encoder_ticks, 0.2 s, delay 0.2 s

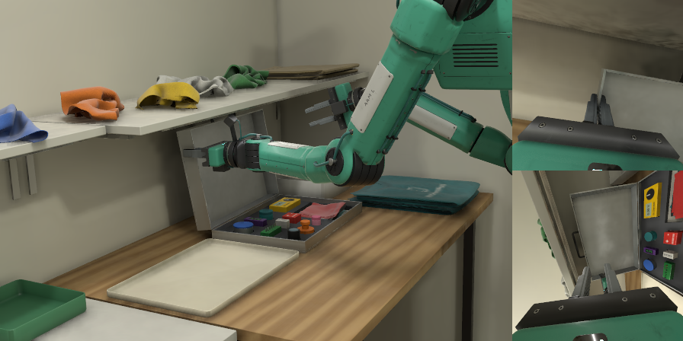R joints -12 -1 -9 128 -9 -46 96, 546 -191 310, 95 3 -32, -32 0 -95, 26. L joints 28 -8 -29 58 -85 -31 93, 806 13 236, 100 3 -3, 3 -100 0, 4. Torso joints 843. Base. Camera -279 1518 585, 50 -84 -21, -87 -50 -4
1917,2034,1950,3507,1941,1530,3144,26,2369,1955,1718,2713,1083,1699,3106,4,843,0,0,2048

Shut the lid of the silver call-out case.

1916,2034,1950,3509,1940,1530,3144,26,2358,1954,1722,2732,1090,1693,3087,5,843,0,0,2048
